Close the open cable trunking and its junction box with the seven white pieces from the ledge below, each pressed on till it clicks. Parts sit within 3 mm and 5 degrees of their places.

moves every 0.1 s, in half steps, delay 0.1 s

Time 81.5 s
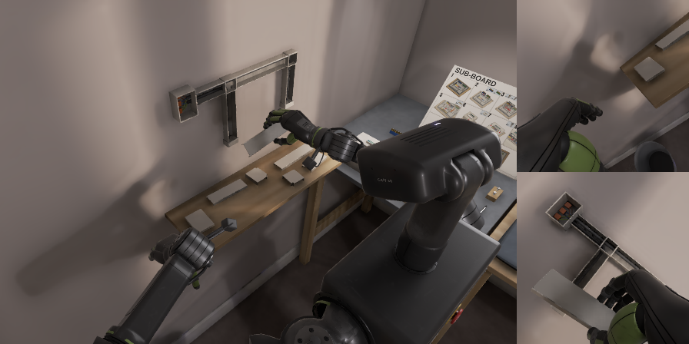C543 R518665469443563552450423539036t515522624i521572625m504573625r488572622l472569609e624688445 L461696372500600500567500426096t515512623i521394624m504394625r487393622l472396602e451650282

R512444535526502526500t501526492
R512444535526502526500
R511444536526502526500t501527492i500484496
R507444538526502526500
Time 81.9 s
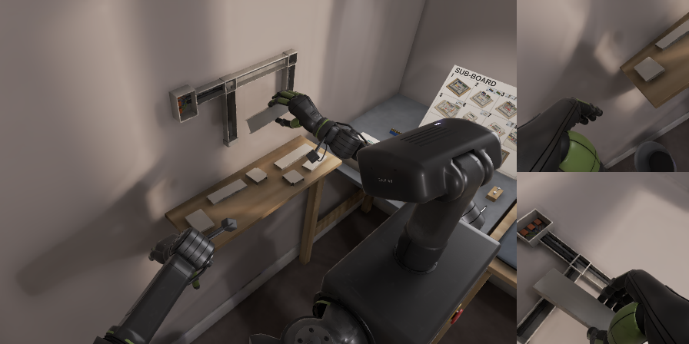C543 R520652477433540563466409523035t516522624i520573625m504572625r488572622l472569609e628691443 L461696372500600500568500426096t515512623i521394624m504394625r487393622l472396602e451650282

R505448542526500526500
R500452545525500525500
R495456545525502525500
R490466541521502522500
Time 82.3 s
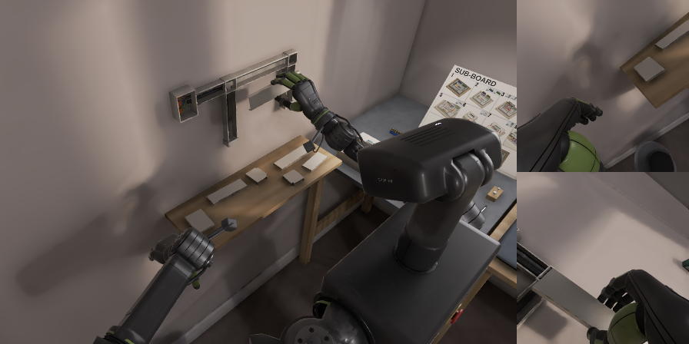C543 R520640487429515568483401505035t516522624i521573625m504572625r488572622l472569609e622698439 L461696372500600500568500426096t515512623i521394624m504394625r487393622l472396602e451650282

R487476536515500517500
R490484525509500511500
R493490516506502506500
hold
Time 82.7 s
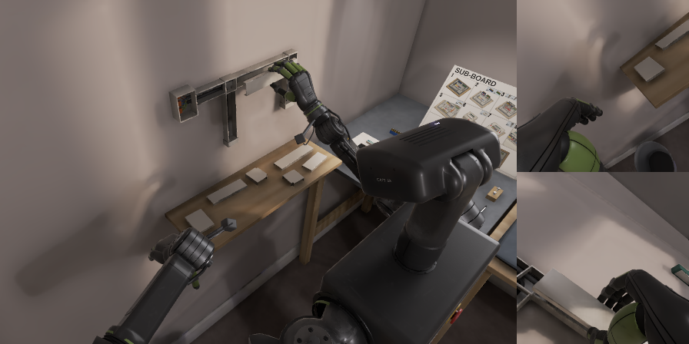C543 R517636494428501569494400495035t516522624i521573625m504572625r488572622l472569609e609705435 L461696373500600500567500426096t515512623i521394624m504394625r487393622l472396602e451650282

R502494499501500502500
hold
R502498499
R501498502
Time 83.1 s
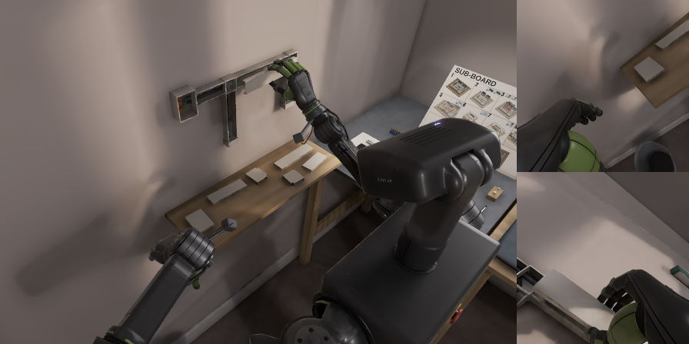C543 R517635495428500570494400494035t516522624i521573625m504572625r488572622l472569609e606706435 L461696372500600500567500426096t515512623i521394624m504394625r487393622l472396602e451650282

R493498511492502498500
R486496518486506497500e504468528
R485492517485506491500e514454538
R490492511485506488500e520450539
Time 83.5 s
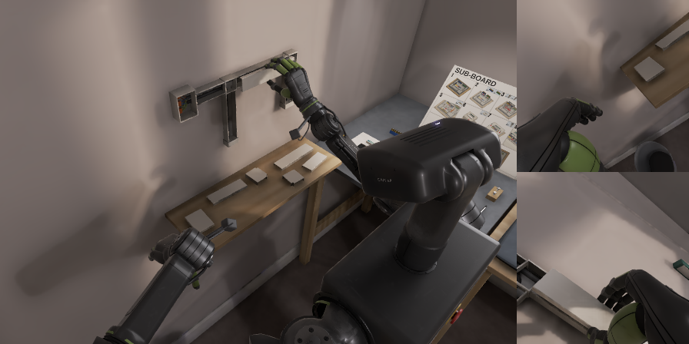C543 R515635498430506571492400501035t516522624i521573625m504572625r488572622l472569609e606703437 L461696372500600500568500426096t515512623i521394624m504394625r487393622l472396602e451650282

R493496507490504492500t500527492
R494498506
R498500504
R500500500
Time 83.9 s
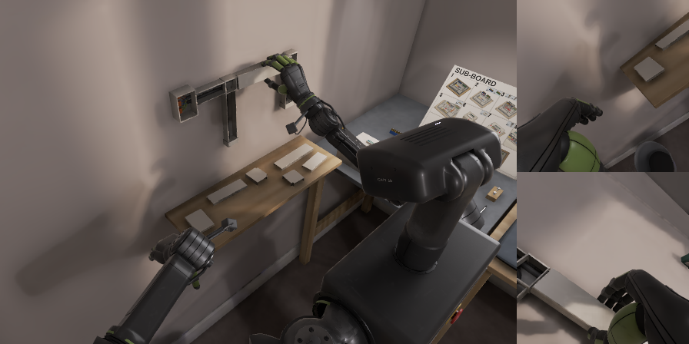C543 R513635500432513572488401507035t515522624i521573625m504572625r488572622l472569609e608696443 L461696372500600500567500426096t515512623i521394624m504394625r487393622l472396602e451650282

R502502499
R501504497
R498504497
R497502495
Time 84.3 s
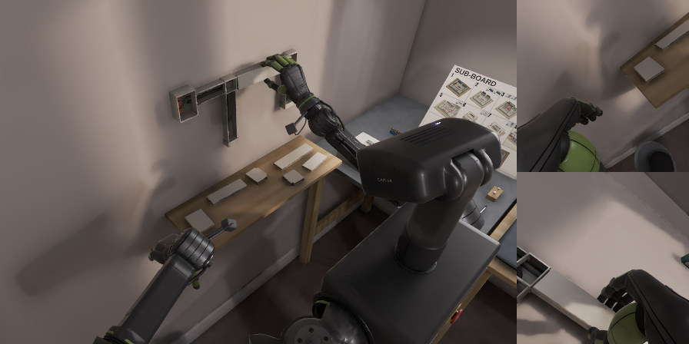C543 R513636500432513572488401506035t515522624i521573625m504573625r488572622l472569609e608697442 L461696372500600500567500426096t515512623i521394624m504394625r487393622l472396602e451650282

R495502496504498502500
R493502497508496505500
R497500502510496508500
R496502505511496510500
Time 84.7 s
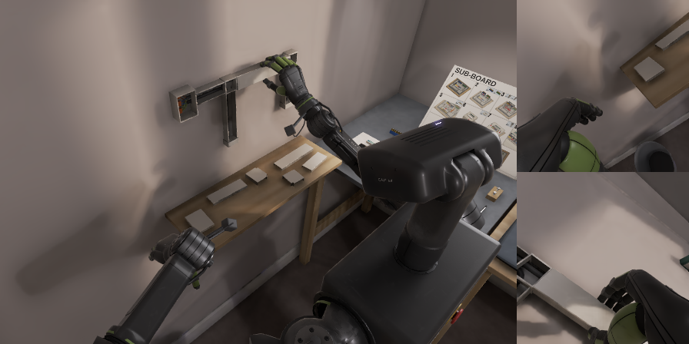C543 R512636500431509572490400503035t515522624i521573625m503573625r488572622l472569609e605699440 L461696373500600500567500426096t515512623i521394624m504394625r487393622l472396602e451650282

R496500505511496510500
R497500507507496507500
R498498504
R499498503501500502500
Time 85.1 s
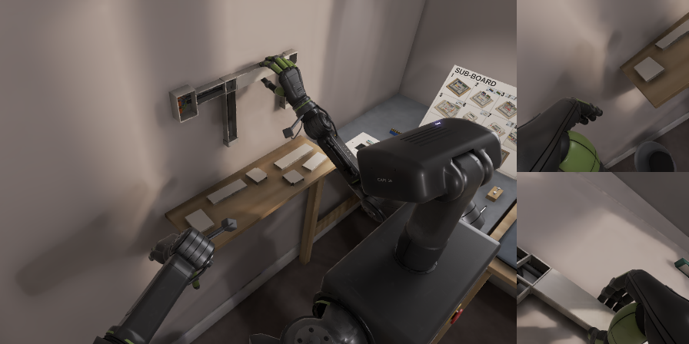C543 R511636501428500570497400496035t515522624i521573625m504572625r488572622l472569609e597705434 L461696372500600500567500426096t515512623i521394624m504394625r487393622l472396602e451650282

hold
hold
R494498509
R490498514t501528491i500483496m501492498r500495499
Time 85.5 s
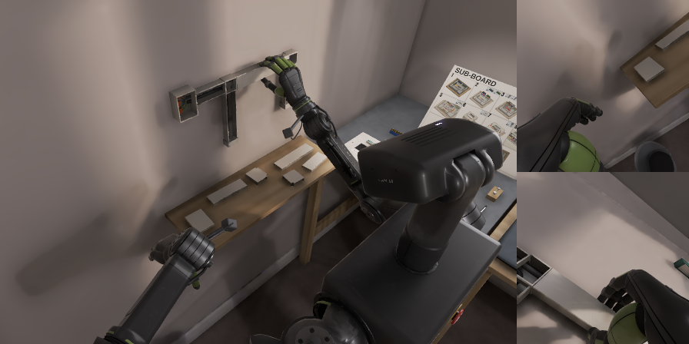C543 R511636501428499570497400496035t515522624i521573625m504572625r488572622l472569609e596705434 L461696372500600500568500426096t515512623i521394624m504394625r487393622l472396602e451650282

R485500517
R480500522t501531490i500483496
R478500525t503535488i499482495
R476502526t503537487i499482495m500492498
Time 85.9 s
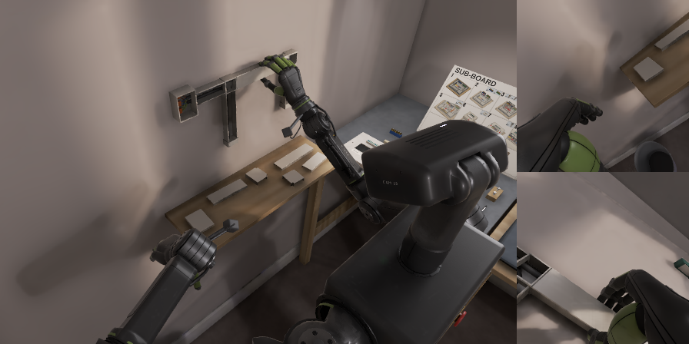C543 R510636502428499570497400495035t515521624i521571625m504571624r488570621l472569609e594705433 L462696372499600501567501426096t515512623i521394624m504394625r487393622l472396602e451650282

Ri499482495r500496499
R482502523t504539486i500482495
R489502516
R495502508t503538487
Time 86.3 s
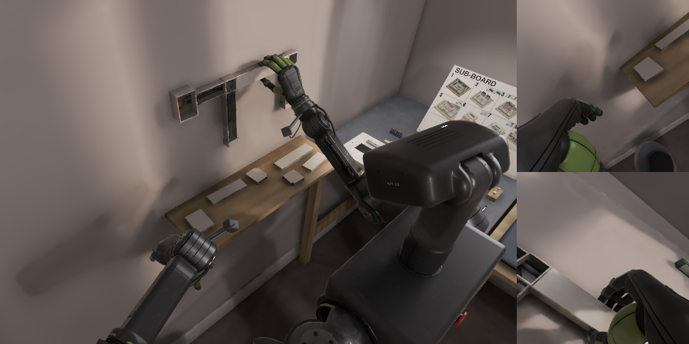C543 R510635502428499570497400495035t516520624i521570624m504570624r487569621l472569609e593705433 L462696372499600501567501426096t515512623i521394624m504394625r487393622l472396602e450650282

R498502501t503537488i499483496m500493499
R502502496t503535488i499483496m500493499
R504502495t503533489i500484496m500493498
R504500495t502529491i500484496r500496499
